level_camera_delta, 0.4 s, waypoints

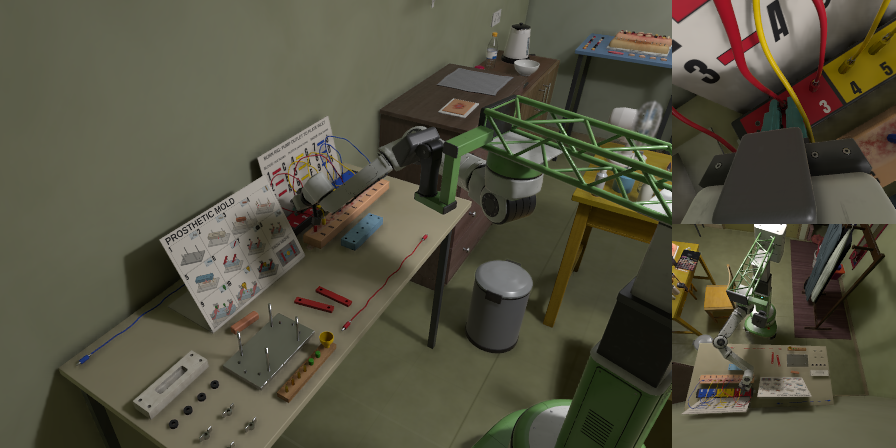R -141 1029 1573, -36 76 54, 84 0 55, 11. Base. Camera 1086, 0 57 82, 100 1 0

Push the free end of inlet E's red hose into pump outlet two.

R500496500501500500515 B500500500
